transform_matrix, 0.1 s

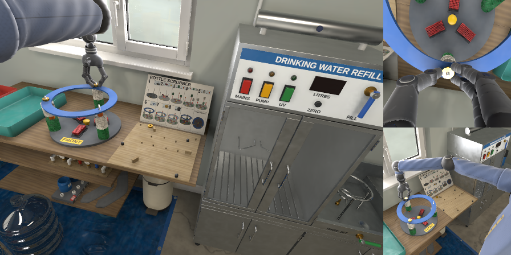R 1010 -104 214, -1 0 -100, 8 100 0, 17, tips 0 -22 177, 15 18 178, -15 19 177. Base. Camera -155 -596 760, 82 -8 -57, -1 -99 11
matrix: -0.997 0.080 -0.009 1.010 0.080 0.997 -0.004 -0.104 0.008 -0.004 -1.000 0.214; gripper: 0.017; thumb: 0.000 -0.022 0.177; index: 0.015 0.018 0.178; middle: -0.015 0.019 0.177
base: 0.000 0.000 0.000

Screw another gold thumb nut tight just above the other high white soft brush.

matrix: -0.874 0.486 -0.007 1.010 0.486 0.874 -0.007 -0.101 0.003 -0.009 -1.000 0.215; gripper: 0.003; thumb: 0.000 -0.012 0.173; index: 0.015 0.011 0.176; middle: -0.015 0.013 0.175
